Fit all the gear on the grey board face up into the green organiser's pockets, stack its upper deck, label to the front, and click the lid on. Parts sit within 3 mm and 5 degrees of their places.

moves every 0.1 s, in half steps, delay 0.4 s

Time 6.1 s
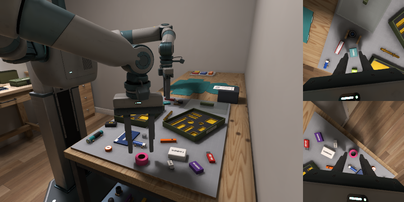C520 R489576359499600500400499494051e418475327 L519576482500600500513500401043e522484564

R496498500
L497496502
hold
hold
hold
R498512501 L499514498
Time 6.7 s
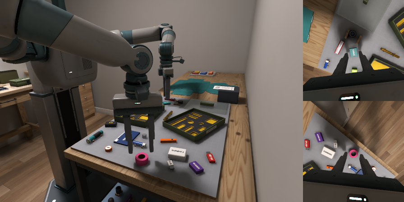C520 R489576359500600500400500494051e417475327 L519576482500600500513500401043e522484564

R500526500 L499530498
R500534500 L497540499
R500532500 L499536498
R498522501 L498524501500498500500
R498512501 L498514501
R498504501 L498506501
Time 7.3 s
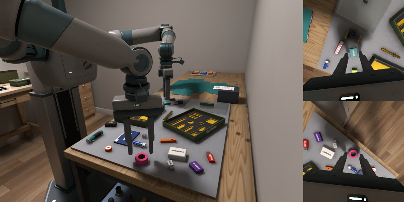C520 R489578359500600500400500494051e418477326 L519578482500600500513500401043e523486564

hold
hold
R498498501500502500460 L498498501500500500460
R498498501500502500460 L498498501500500500460
R498498501500500500460 L498498501500500500467
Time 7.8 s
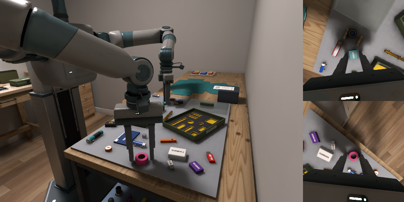C520 R489583359500600500400500494051e419479326 L519584482500600500514500401043e523489562

R498498501500500500490
R498494501500500500490 L498494501
R498474501500500500490 L497474499
R498452504 L499452498e497472502
R495440515 L505440490500496500500e498462489
R491442531 L512442477500490500500e503466477
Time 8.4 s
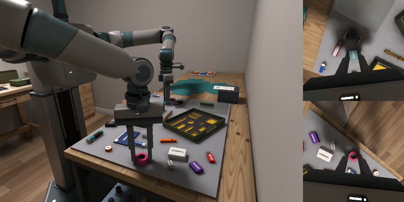C520 R489583359500600500400500494039e419480326 L519584482500600500514500401033e523489563

R489458558 L526456454500484500500
R485474584e528470523 L541472436502482499500
R483486606 L554486419502480499500
R479492620500500500500 L559494408500480500500
R476498627 L560498403499480498500
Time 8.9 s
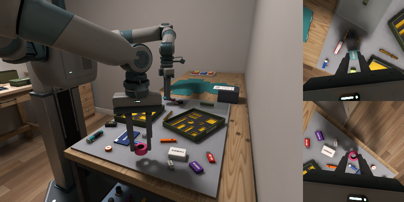C520 R489576361500600500400500494039e417475327 L520576481500600500515500401033e523483562

R476498627 L560498403498480497500
R476498627e568486555 L560498403498478497500e509506399
R476498627 L560498403498478497500e505504396
R477498628 L560498403499480498500
R477500628 L560500403499480498500
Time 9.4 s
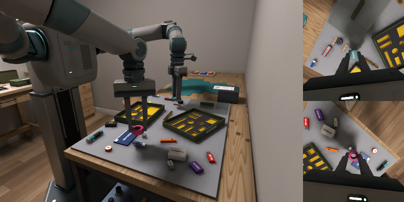C520 R485571385500600499400500494039e426469334 L532572462499600501531501405033e527482544

R476500627 L562500402499480498500
R478502626 L561500404498480497500
R479504620e569498587 L558504406498480497500
R478508611 L553506414498480497500
R482512590 L543512432498480497500
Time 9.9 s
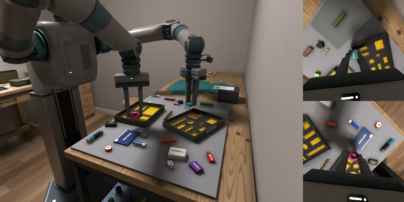C520 R480571414500600499400500494039e442465348 L546572440499600501547501411033e529484520

R487514567 L531514451500482496500
R492510537 L518512472501488497500
R494504518
L502500499499498498500
hold
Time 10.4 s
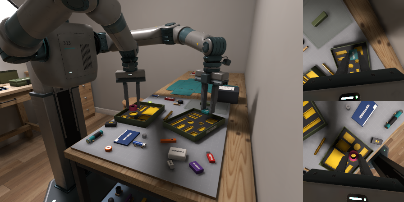C520 R475573440500600499400500494039e457465368 L560573420499600500560501420033e525490496

hold
R499514498 L496512500
R499528498 L496524500
R499536498 L496532500
R497532499 L497528499
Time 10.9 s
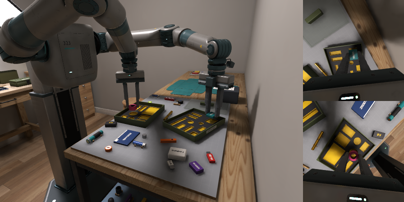C520 R474574444500600500400500494039e460466372 L562575416500600500565500424033e524492491

R497524499499500498500 L496520500
R497516499 L496512500
R497510499 L497506502
R497510499501498502510 L498504501500500500510
R497510499499500503504 L500502500500500500504
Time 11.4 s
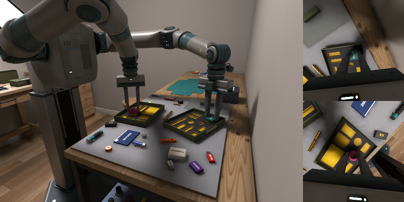C520 R474580444500600500400500494039e461470372 L562580416500600500565500424033e524495491

R498502501 L500496500
R498474501500500500500e492480495 L498474501
R497452499e485466490 L496452505
R494448487500504500500e478464478 L492446514500496500500
R490458471500512500500e472472470 L487456529500492500500
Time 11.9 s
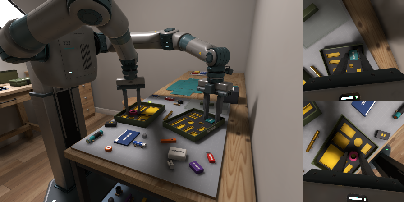C520 R474582444500600500400500494043e462472373 L562582416500600500565500424039e524496491

R486476446500518500500e462480448 L479476555500488500500
R483488422500520500491 L473488575500484500503
R475496401500520500500 L466496598500482500500
R472498388500522500500 L462496607500484500500e518478611
R471498382500522500500 L459496614501484502500e512478612
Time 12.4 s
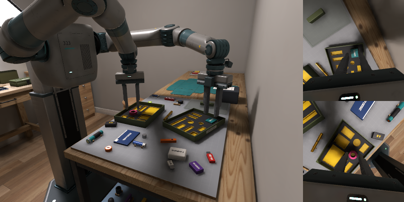C520 R474574442500600499400500497043e459466370 L561574419500600500566500425037e525491495

R471498382500522500500 L460498615501484502500e506484611
R471498382498522501500 L460498615501482502500e500488612
R471498382498522501500 L461500617501482502500e495488611
R471498382498522501500 L461500617501482502500
R471500382497520499500 L460500615501484502500
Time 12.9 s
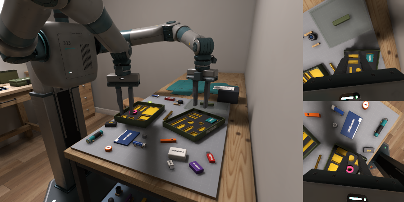C520 R469573420500600500401500513034e444464350 L554573439501600500575499434040e529485519

R474504387499520498500e395538430 L461502610501484502500
R476508398498522501500e404542439 L465508601501484502500
R480512416498522501500e427536457 L473512582501484502500
R485514437498518501500e452522475 L479516562501486502500
R493512465497512499500 L487512536501490502500
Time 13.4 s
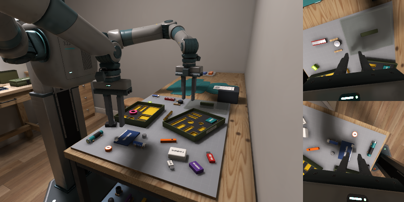C520 R463573393500600500405500530034e420466331 L545573466501600500583499445040e527481546

R496506486
L498500504
R498498501500500500500
hold
R498498501
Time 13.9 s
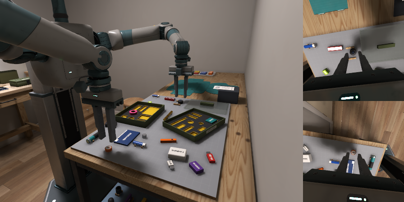C520 R460576375500600500410500544034e404473321 L539576483501600500589499455040e523483563

R497502502 L498500501
R497516502e504526495 L500512500
R497530502e504546491 L500526500
R497538499e504548491 L500534500
R497534499501500502500 L500532500
R498524501 L498522501
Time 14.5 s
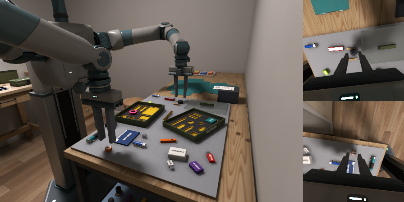C520 R460576375500600499410500544034e404473321 L539576483500600500589500455040e523483563

R499514503 L498512501
hold
hold
hold
R497498499499502498466 L498498501500500500460
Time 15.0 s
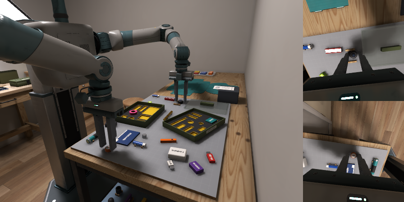C520 R460583375499600500410499544034e405481320 L539583483500600500589500455040e523486561

hold
R498498501500500500500
hold
R498486501 L497486499
R498464501 L497464499
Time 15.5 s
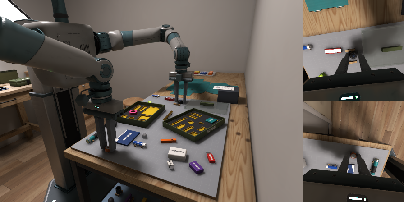C520 R460584375500600500411500545023e405481320 L539584483500600500589500455029e524487561

R505446504500502500500 L491444496
R516440511500508500500 L482438490
R540450520500512500500e535468519 L462450476
R567464534500516500500e569474533 L444464457e508474460
R591480546500518500500e592482545 L423480442e514476442
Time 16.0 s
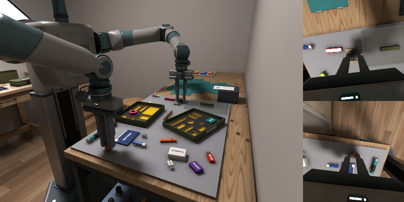C520 R460582375500600500411500545023e404480320 L540581483500600500589500455028e523486562

R608490554499520498500e608492554 L409490431e517482427
R612496558501520497500e609500560 L401496425e517488415
R615498559501518497500e608506566 L398498424e515492409
R616498561501518497500e604510571 L396498425e513492406
R616498561499518498500 L396498425e510492400
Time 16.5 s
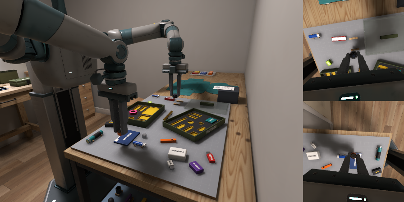C520 R471572380499600500415499553023e414474325 L530571476501600500589499455028e524479557

R616498561499520498500 L398498424e506494394
R617500558501520497500 L398498424e500496383
R617500558501520497500 L397498422e495498384
R617498558500518496500 L397498422e489500381
R614502557498518497500 L399502426e483504384
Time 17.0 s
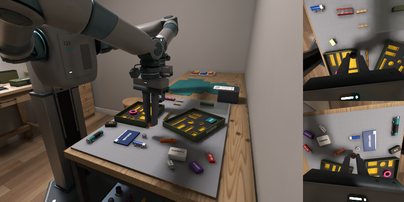C520 R500572395499600500425499566023e438474341 L506571456501600500589500455028e527476536

R608504554498518497500 L405504429e479506389
R592510547499518498500 L419510439e480512405
R571512536501518497500 L436514452e483516426
R547514523500514496500 L456512470498500501500e489516455
L477506486e495508480
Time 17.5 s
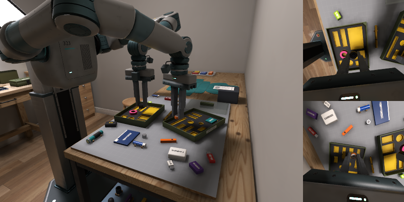C520 R526572409499600500436499577023e457479362 L483571439501600500589500455028e526475508

R507502503499502498500
hold
R497498499
hold
hold
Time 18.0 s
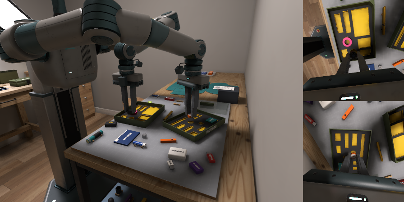C520 R539575416500600500445500583023e466485376 L473574430500600500589500455028e522477492

hold
R497498499
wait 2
R497512499 L497514499
R498526501499502498500 L497530499
R498534501 L497538499
R500530500 L497534499
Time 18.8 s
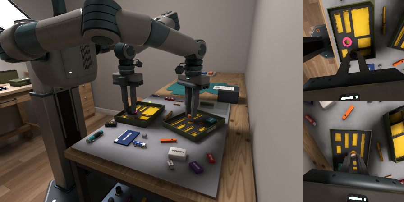C520 R539575415500600500445500583023e466485377 L473574430500600500589500455028e522477492

R498522501 L498526501
R497514499 L498516501
L498508501
R497500499500500500510 L498502501500500500510
R497498499500500500505 L498500501500500500504
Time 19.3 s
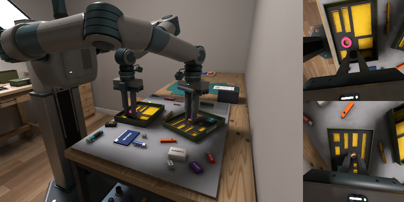C520 R539581415500600500445500584023e467488377 L472581430500600500589500455028e522481491

hold
R498498501
R498494501 L498494501
R498474501 L497476499
R496454500500502500500 L497454499
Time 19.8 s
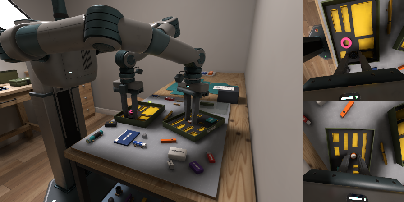C520 R539582415500600500445500584029e467489377 L472582430500600500589500455038e522483490

R489448493500508500500 L492448498500494500500
R480458482500516500500 L484456493500488500500
R467474464500524500500 L473476486500482500500
R452488447500530500495 L464488480502478499525e482486462
R439496434500534500500 L453498477502476499500
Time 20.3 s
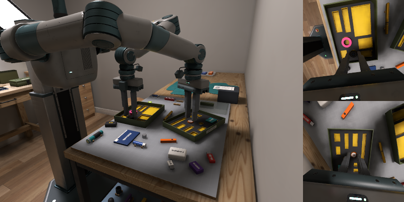C520 R539579415500600500446500584028e467487377 L472579430500600500589500455032e522481491

R432498427500534500500 L447498474500476500500
R428500424501534502500 L446500472500476500500
R431500425501534502500 L447500474500476500500
R433502428501534502500e446486437 L449504474500478500500
R438508432500534500500 L452508478498478501500
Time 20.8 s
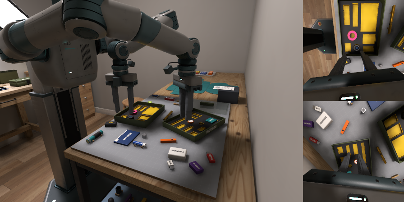C520 R530573405501600499465501594028e460480366 L465573426500600500595500470057e519476485

R449512447500532500500 L461512482498478501500
R463514462498528501500 L472514489500480500500
R479510480499518503500 L485510495500486500500
hold
hold
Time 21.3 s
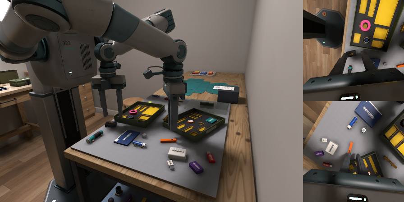C520 R517574389501600500489500599023e447476349 L455574420500600500599500486057e513477473

R498498504500502500500
hold
hold
R501514502500498500500 L499514503
R502528503 L499528503
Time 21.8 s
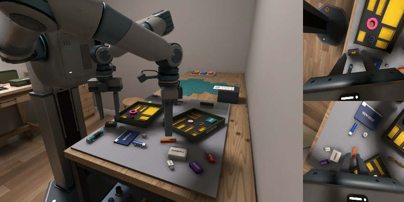C520 R512576384500600500502500600023e443476345 L452576418500600500600500496057e511479470

R502538503 L498536504
R502532503 L499532503
R500522504 L500522504499500498500
R498512504 L499512503
R499504503
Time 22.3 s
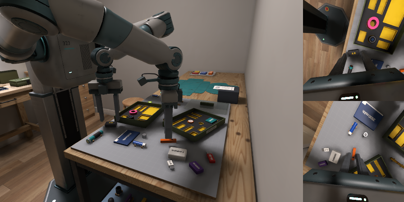C520 R512580384500600500502500600023e444478345 L451580418500600500600500496057e511480469

hold
L499500503
R499498503499500498478 L499500503498500501460
L499500503498500501460
L499498503500500500460
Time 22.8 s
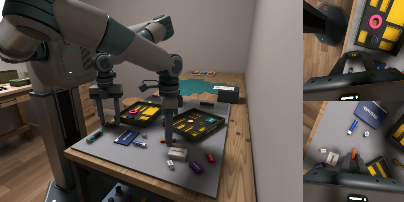C520 R512584384500600500502500600023e445481345 L451584419500600500600500496057e511484468

L499498503500500500490
R498494501 L499494503500500500490
R498474501 L499474503500500500490
R499452503500498500500 L501454502e498462508
R504440507500490500500 L507442503500506500500e504458519
R511444514501480502500 L516442504500512500500
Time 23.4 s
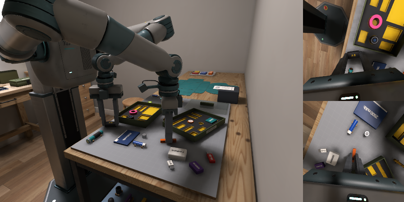C520 R512584384501600500502500600011e445481345 L451584419500600500600500496047e512484468

R522456522499470503500 L536456506500518500500
R535472530498464501500 L554470505500522500500
R544486539500460500500 L568486508500524500500
R548494541500460500500 L575494508500524500500
R551498542499460498500e546516549 L578498509499522498500
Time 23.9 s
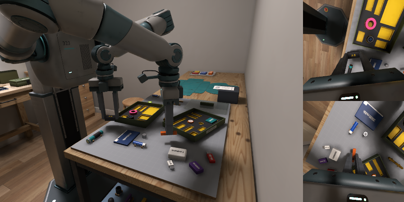C520 R513576384501600500498500600011e444476346 L452576419500600500600500494047e512477471

R551500542499460498500 L578500509499522498500
R549502543499460498500 L573504509499524498500
R544506539500460500500 L570508507500524500500
R536510529499462498500 L556512504500522500500
R527514521501466497500 L540514504502520499500
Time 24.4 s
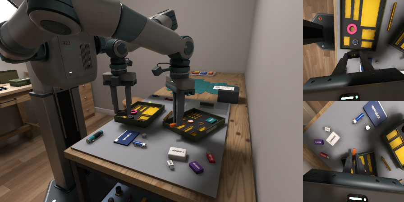C520 R523572392500600500466500594011e452478354 L468571420500600500597500475047e518476483

R514510512501476497500 L520510502501514497500
L507504500
hold
R497498502500500500500
hold
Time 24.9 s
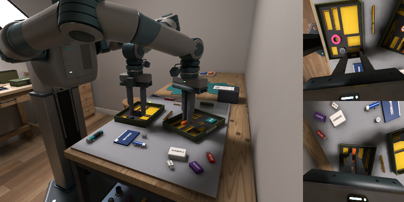C520 R533574400500600500439500579011e459483363 L483574422499600500591500458047e522480492

R498502501 L498500501
R498514501 L498514501
R498528501 L497528502499500503500e501516497
R498534501499500503500 L498534501e501524495
R498530501 L497530499
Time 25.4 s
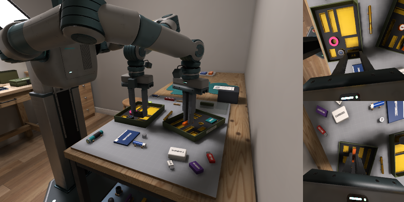C520 R534575401500600500435500576011e460484364 L484574422501600500589500455047e522480492

R498520501 L498522501
R498514501 L497516502
R498506501
R498502501500502500510 L498502501500500500510
R498500501500502500504 L498500501500500500504
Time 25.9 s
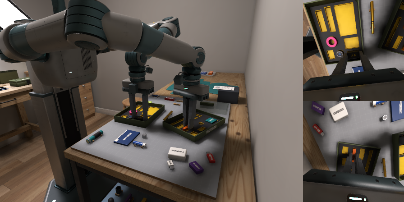C520 R534580401499600500435499576011e461487365 L484580421499600500589501455047e523483491

hold
hold
R497494502 L498494501
R497476502 L498474501
R497454499500498500500 L497454499
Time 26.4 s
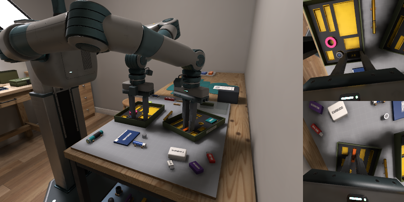C520 R534582401499600500436500577018e461489365 L484582422499600500589501455051e523485491

R494448490500488500500 L497448495
R489456481502478499500 L494458490500498500500
R480474463502466499500 L491474477
R470488446500460500510 L485488467500498500521
R462496429500458500500 L482496459
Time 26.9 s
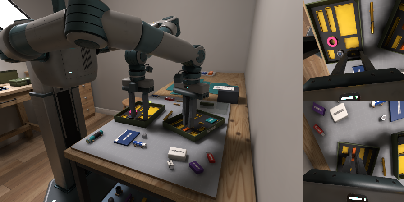C520 R534578401499600500435499576015e461486365 L484577421499600500589501455051e523482491

R459498424500456500500 L480498456
R459498420500456500500e456502447 L479498454500498500500
R459498420500456500500 L479498454
R459498420500458500500 L481500453e477504453
R459498420500458500500 L481498453
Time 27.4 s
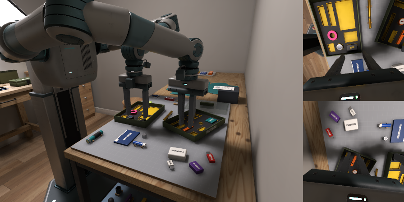C520 R528573390500600500417500555025e455484356 L481573415499600500590501456072e521480487

R457498421501456502500 L481498453499498498500
R457498421499456503500 L482500455
R460502426498456501500 L480504456
R463506431500458500500 L482508459
R471512445500458500500 L486512469
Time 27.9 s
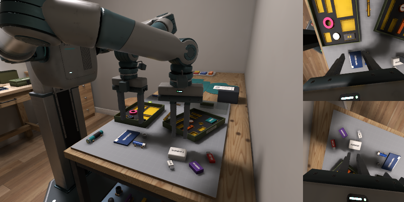C520 R519573371500600500403500524025e443484343 L477573404499600500590501457072e516481477

R478514460500462500500 L491514477
R488510479498474501500 L496510489500498500500
Re501498502
hold
R499496503
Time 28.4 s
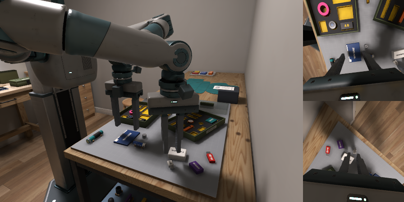C520 R512575355500600501401500489025e432486334 L474575394500600500591501458072e511483467

hold
hold
hold
R500498504
R500498507
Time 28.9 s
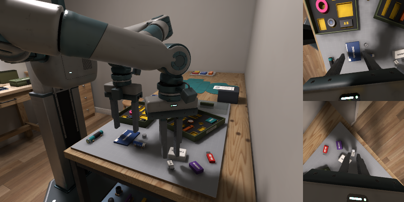C520 R511576353499600500402499481025e431486333 L473576393499600500591501458072e510484466

L500498504
hold
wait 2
R500514500 L498516501497500499500
R502530499501502497500 L497532499
R502538499 L498542501
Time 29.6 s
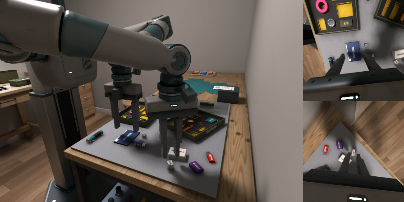C520 R511576353499600500402499481025e431486333 L473576393499600500591501458072e510484466

R499532498 L498536501
R498522501 L498526501
R499514503 L498514504
L499506503
R499500503
hold
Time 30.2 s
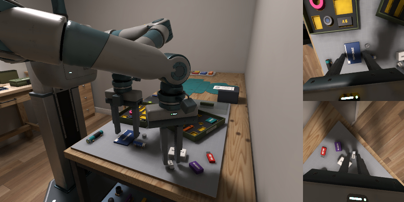C520 R511582352500600500402500482025e432490333 L473583393500600499591500459072e510488465

R498498501500500500475 L499498503500502500460
L499498503500502500460
L499498503500500500460
L499498503500500500490
R498492504 L499494503499500498490
